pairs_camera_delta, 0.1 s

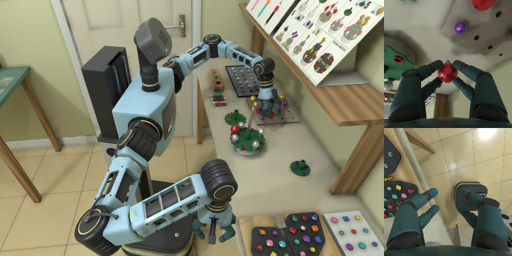R 57 278 689, 0 76 65, -99 -11 12, 36, tips 19 -26 131, 19 26 131, -19 26 131, -19 -26 131. L 363 -66 1178, 23 89 39, 81 -40 42, 17, tips 19 16 130, 19 -17 130, -19 -18 130, -19 17 130. Base. Camera 1601, 0 -76 -65

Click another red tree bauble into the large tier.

R: position x=+0 y=+0 z=+0 grip=+1 thumb thumb_x=+0 thumb_y=+0 thumb_z=+0 index index_x=+0 index_y=+0 index_z=+0 middle middle_x=+0 middle_y=+0 middle_z=+0 ring ring_x=+0 ring_y=+0 ring_z=+0 | L: position x=-58 y=+9 z=-46 rotation rx=+0.2 ry=+24.2 rz=+22.4 grip=-15 thumb thumb_x=+0 thumb_y=-10 thumb_z=-3 index index_x=+0 index_y=+17 index_z=-6 middle middle_x=+0 middle_y=+17 middle_z=-6 ring ring_x=+0 ring_y=-17 ring_z=-7 | base forward=+0 left=+0 turn_left=+0.0
